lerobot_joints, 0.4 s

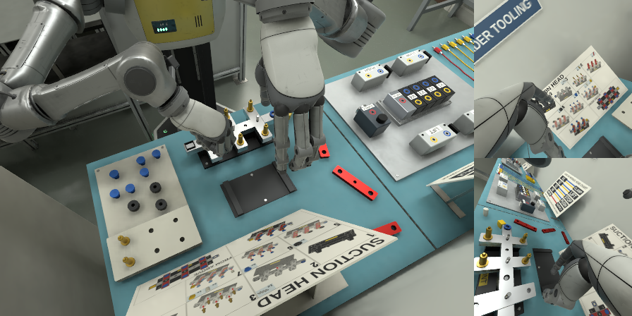R joints 70 43 -54 123 67 -73 33, 569 15 124, 2 1 -100, 52 85 2, 19, tips 15 26 134, 16 76 135, 7 47 79, -11 44 71. L joints 85 36 -37 99 57 -112 62, 694 92 326, 0 0 -100, -100 0 0, 104, tips 9 10 133, 25 -112 135, 7 -113 135, -11 -113 131. Torso joints 630. Base. Camera 911 -21 642, -50 13 -86, 25 97 0
{"right_j1.pos": 69.6, "right_j2.pos": 42.9, "right_j3.pos": -53.8, "right_j4.pos": 123.3, "right_j5.pos": 67.0, "right_j6.pos": -72.8, "right_j7.pos": 32.8, "right_grip.pos": 18, "right_thumb_x.pos": 14.6, "right_thumb_y.pos": 26.3, "right_thumb_z.pos": 134.0, "right_index_x.pos": 16.2, "right_index_y.pos": 75.5, "right_index_z.pos": 135.4, "right_middle_x.pos": 6.5, "right_middle_y.pos": 47.0, "right_middle_z.pos": 79.2, "right_ring_x.pos": -10.7, "right_ring_y.pos": 43.6, "right_ring_z.pos": 70.7, "left_j1.pos": 84.7, "left_j2.pos": 36.5, "left_j3.pos": -37.3, "left_j4.pos": 98.5, "left_j5.pos": 56.9, "left_j6.pos": -111.6, "left_j7.pos": 61.5, "left_grip.pos": 100, "left_thumb_x.pos": 8.8, "left_thumb_y.pos": 9.9, "left_thumb_z.pos": 133.1, "left_index_x.pos": 24.9, "left_index_y.pos": -112.5, "left_index_z.pos": 134.8, "left_middle_x.pos": 6.5, "left_middle_y.pos": -112.5, "left_middle_z.pos": 135.3, "left_ring_x.pos": -11.3, "left_ring_y.pos": -113.2, "left_ring_z.pos": 131.3, "t1.pos": 629.8, "forward.pos": 0.0, "left.pos": 0.0, "turn_left.pos": 0.0}

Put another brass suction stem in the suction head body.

{"right_j1.pos": 66.1, "right_j2.pos": 51.7, "right_j3.pos": -49.5, "right_j4.pos": 117.0, "right_j5.pos": 78.7, "right_j6.pos": -68.4, "right_j7.pos": 13.3, "right_grip.pos": 18, "right_thumb_x.pos": 14.2, "right_thumb_y.pos": 26.2, "right_thumb_z.pos": 134.0, "right_index_x.pos": 16.1, "right_index_y.pos": 75.1, "right_index_z.pos": 135.3, "right_middle_x.pos": 6.4, "right_middle_y.pos": 47.3, "right_middle_z.pos": 79.8, "right_ring_x.pos": -10.9, "right_ring_y.pos": 43.6, "right_ring_z.pos": 70.7, "left_j1.pos": 84.7, "left_j2.pos": 36.5, "left_j3.pos": -37.3, "left_j4.pos": 98.5, "left_j5.pos": 56.9, "left_j6.pos": -111.6, "left_j7.pos": 61.5, "left_grip.pos": 100, "left_thumb_x.pos": 8.8, "left_thumb_y.pos": 9.9, "left_thumb_z.pos": 133.1, "left_index_x.pos": 24.9, "left_index_y.pos": -112.5, "left_index_z.pos": 134.8, "left_middle_x.pos": 6.5, "left_middle_y.pos": -112.5, "left_middle_z.pos": 135.3, "left_ring_x.pos": -11.3, "left_ring_y.pos": -113.2, "left_ring_z.pos": 131.3, "t1.pos": 629.8, "forward.pos": 0.0, "left.pos": 0.0, "turn_left.pos": 0.0}
